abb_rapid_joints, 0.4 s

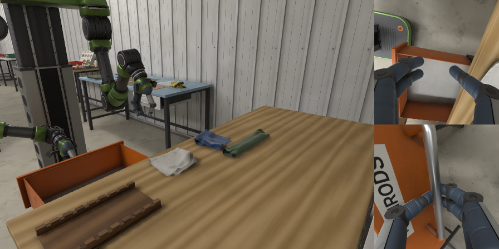R joints -74 -33 103 -91 -74 -71, 328 -88 745, 71 0 -71, -71 0 -71, 0, tips 0 -7 142, 12 3 144, -12 3 144. L joints -10 11 128 -10 -99 -169, 513 165 986, 0 0 -100, 99 10 0, 41, tips 0 29 145, 12 -28 146, -12 -29 146. Torso joints 598. Base. Camera 1307 -413 1279, -65 68 -34, 73 68 -1
T_ROB_R: MoveAbsJ [-74.5,-32.7,103.0,-90.7,-73.8,-70.8], vmax, fine, tool0;
T_ROB_R: g_MoveTo 0.0;
T_ROB_R: Set_thumb [0.0,-7.1,142.5];
T_ROB_R: Set_index [11.5,3.1,144.4];
T_ROB_R: Set_middle [-11.5,3.1,144.2];
T_ROB_L: MoveAbsJ [-9.7,11.1,127.6,-9.9,-99.4,-169.5], vmax, fine, tool0;
T_ROB_L: g_MoveTo 40.6;
T_ROB_L: Set_thumb [0.0,29.2,145.4];
T_ROB_L: Set_index [11.5,-28.3,146.4];
T_ROB_L: Set_middle [-11.5,-28.6,146.4];
Set_torso [597.8];
Set_base [0.0,0.0,0.0];

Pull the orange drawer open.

T_ROB_R: MoveAbsJ [-80.5,-33.3,103.8,-88.7,-79.5,-70.9], vmax, fine, tool0;
T_ROB_R: Set_thumb [0.0,16.1,128.0];
T_ROB_R: Set_index [11.5,-15.5,133.0];
T_ROB_R: Set_middle [-11.5,-14.3,134.4];
T_ROB_L: MoveAbsJ [-9.7,11.0,127.8,-9.9,-99.4,-169.5], vmax, fine, tool0;
T_ROB_L: g_MoveTo 40.7;
T_ROB_L: Set_thumb [0.0,29.8,145.4];
T_ROB_L: Set_index [11.5,-28.7,146.4];
T_ROB_L: Set_middle [-11.5,-28.8,146.5];
Set_base [0.2,0.2,0.0];
